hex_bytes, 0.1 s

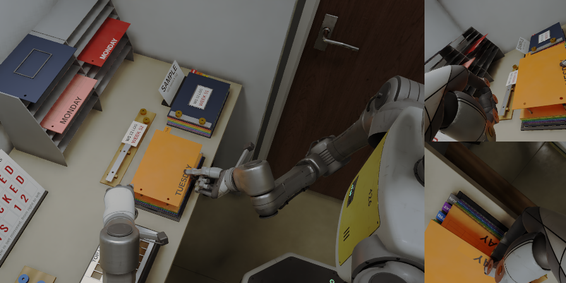R 13 1052 614, -94 15 31, 16 99 1, 0, tips 18 45 133, 18 56 135, 7 49 68, -12 47 60. L -135 968 458, -5 96 26, 20 27 -94, 0, tips 25 -68 94, 24 -58 110, 6 -43 69, -11 -41 63. Base. Camera 1128, 6 82 57, 100 -8 0

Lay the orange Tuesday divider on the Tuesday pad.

8097F57F7800800800FFF800800800800800800800800800800800800800800800800800800FFF800800800800800800800800800800800800800800800
